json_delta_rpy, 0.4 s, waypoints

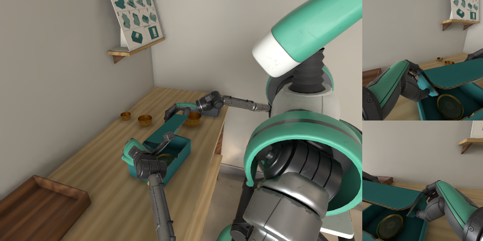R 497 -118 145, 33 63 -71, 93 -7 37, 34, tips 15 22 125, 21 70 125, 4 72 126, -12 70 121, -28 72 109. L 510 81 142, 23 -66 -72, -93 7 -36, 33, tips 14 -23 124, 21 -70 125, 4 -72 125, -13 -67 121, -28 -69 109. Base. Camera 129 546 628, 37 -77 -52, -90 -43 -1

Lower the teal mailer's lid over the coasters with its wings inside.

{"right": {"position": {"x": -16.0, "y": 2.1, "z": -21.4}, "rotation": {"roll": -0.1, "pitch": -3.8, "yaw": 0.0}, "grip": 0.31, "thumb": {"thumb_x": 2.4, "thumb_y": 0.8, "thumb_z": -0.1}, "index": {"index_x": -1.8, "index_y": -0.6, "index_z": 0.0}, "middle": {"middle_x": 1.0, "middle_y": -2.3, "middle_z": -1.0}, "ring": {"ring_x": -0.1, "ring_y": -0.4, "ring_z": 0.2}, "little": {"little_x": 0.0, "little_y": -0.8, "little_z": 0.2}}, "left": {"position": {"x": -16.5, "y": 1.5, "z": -23.6}, "rotation": {"roll": 0.0, "pitch": -3.4, "yaw": -0.1}, "grip": 0.19, "thumb": {"thumb_x": 1.3, "thumb_y": -7.9, "thumb_z": -0.9}, "index": {"index_x": -0.9, "index_y": 5.6, "index_z": -0.9}, "middle": {"middle_x": -0.1, "middle_y": 3.5, "middle_z": -1.0}, "ring": {"ring_x": 0.0, "ring_y": 2.6, "ring_z": 0.0}, "little": {"little_x": 0.1, "little_y": 2.4, "little_z": 0.0}}, "base": {"forward": 0.0, "left": 0.2, "turn_left": 0.0}}
